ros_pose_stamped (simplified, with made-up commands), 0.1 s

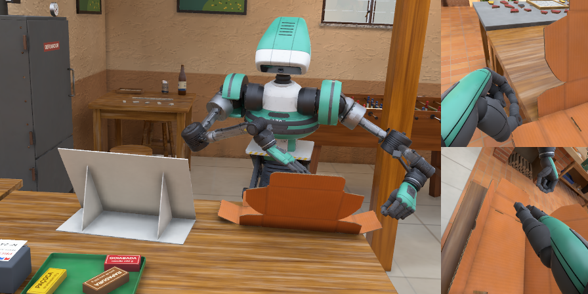R 444 83 906, 1 2 -100, 7 100 2, 30, tips 55 104 74, 27 144 97, 4 154 101, -17 145 97, -40 123 85. L 527 419 862, 9 -64 -77, -99 -14 1, 0, tips 17 -40 106, 20 -51 107, 7 -44 68, -10 -41 60, -22 -41 55. Base. Camera 2075 282 1461, -93 -25 -26, -27 96 4
right_pose: {position: {x: 0.4440, y: 0.0831, z: 0.9060}, orientation: {x: 0.037, y: 0.999, z: 0.008, w: 0.004}}
right_gripper: {position: 0.0296}
right_thumb: {thumb_x: 0.0554, thumb_y: 0.1041, thumb_z: 0.0742}
right_index: {index_x: 0.0265, index_y: 0.1437, index_z: 0.0965}
right_middle: {middle_x: 0.0042, middle_y: 0.1538, middle_z: 0.1014}
right_ring: {ring_x: -0.0175, ring_y: 0.1450, ring_z: 0.0973}
right_little: {little_x: -0.0402, little_y: 0.1225, little_z: 0.0850}
left_pose: {position: {x: 0.5274, y: 0.4190, z: 0.8621}, orientation: {x: 0.711, y: -0.614, z: 0.257, w: 0.226}}
left_gripper: {position: 0.0000}
left_thumb: {thumb_x: 0.0173, thumb_y: -0.0398, thumb_z: 0.1060}
left_index: {index_x: 0.0199, index_y: -0.0514, index_z: 0.1073}
left_middle: {middle_x: 0.0065, middle_y: -0.0438, middle_z: 0.0680}
left_ring: {ring_x: -0.0097, ring_y: -0.0413, ring_z: 0.0602}
left_little: {little_x: -0.0215, little_y: -0.0406, little_z: 0.0545}
base: {forward: 0.0000, left: 0.0000, turn_left: 0.000}

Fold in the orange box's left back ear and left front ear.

right_pose: {position: {x: 0.4445, y: 0.0834, z: 0.9054}, orientation: {x: 0.037, y: 0.999, z: 0.008, w: 0.003}}
right_thumb: {thumb_x: 0.0560, thumb_y: 0.1035, thumb_z: 0.0750}
right_index: {index_x: 0.0263, index_y: 0.1428, index_z: 0.0969}
right_middle: {middle_x: 0.0042, middle_y: 0.1536, middle_z: 0.1020}
right_ring: {ring_x: -0.0174, ring_y: 0.1450, ring_z: 0.0974}
right_little: {little_x: -0.0403, little_y: 0.1226, little_z: 0.0849}
left_pose: {position: {x: 0.5280, y: 0.4195, z: 0.8611}, orientation: {x: 0.711, y: -0.614, z: 0.257, w: 0.226}}
left_thumb: {thumb_x: 0.0178, thumb_y: -0.0415, thumb_z: 0.1052}
left_index: {index_x: 0.0193, index_y: -0.0495, index_z: 0.1064}
left_middle: {middle_x: 0.0065, middle_y: -0.0438, middle_z: 0.0681}
left_ring: {ring_x: -0.0098, ring_y: -0.0412, ring_z: 0.0602}
left_little: {little_x: -0.0207, little_y: -0.0407, little_z: 0.0539}
base: {forward: -0.0127, left: -0.0203, turn_left: 0.008}
